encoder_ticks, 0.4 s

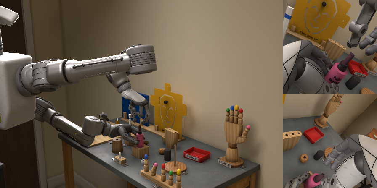R joints 68 94 -76 125 -112 102 -43, 421 -460 995, 0 0 -100, 2 -100 0, 27, tips 15 29 134, 26 72 135, 7 72 135, -11 43 71. L joints 53 -13 -91 71 -22 -44 160, 423 -455 893, -7 -90 -43, -100 8 0, 24, tips 15 -29 133, 27 -69 135, 6 -70 135, -11 -47 60. Torso joints 739. Base. Camera -908 -1233 1521, 84 48 -25, 49 -87 -2
2826,3112,1189,3475,775,3206,1556,27,15,29,134,26,72,135,7,72,135,-11,43,71,2654,1900,1010,2851,1797,1551,3871,24,15,-29,133,27,-69,135,6,-70,135,-11,-47,60,739,0,0,2048

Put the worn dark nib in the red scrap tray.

2798,3093,1176,3469,747,3186,1577,16,16,33,134,26,64,135,7,64,135,-11,43,71,2654,1899,1011,2850,1795,1552,3872,10,11,-73,112,22,-46,125,6,-49,126,-11,-47,60,739,0,0,2048
